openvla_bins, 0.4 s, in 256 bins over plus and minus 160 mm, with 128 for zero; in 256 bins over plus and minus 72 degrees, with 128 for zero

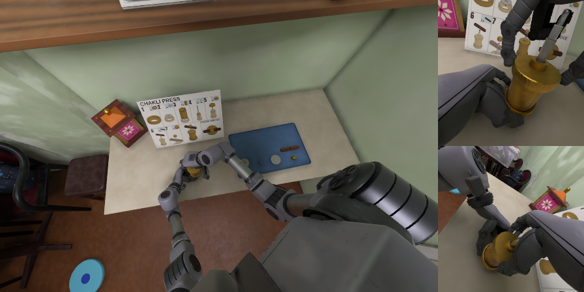R -136 111 826, 0 37 93, -99 -14 6, 67, tips 14 5 124, 24 87 125, 5 87 125, -12 41 61, -27 38 55. L -151 151 909, 65 -3 76, 49 78 -39, 42, tips 15 -8 124, 24 -85 126, 5 -45 63, -12 -43 56, -28 -40 51. Base. Camera 913, 0 -36 -93

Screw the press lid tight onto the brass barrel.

129 128 128 128 112 86 194 128 124 128 128 131 128 128 131 128 128 128 128 128 128 128 128 128 128 128 128 128 72 128 128 128 128 128 128 128 128 128 128 128 128 128 128 128 128 128 128
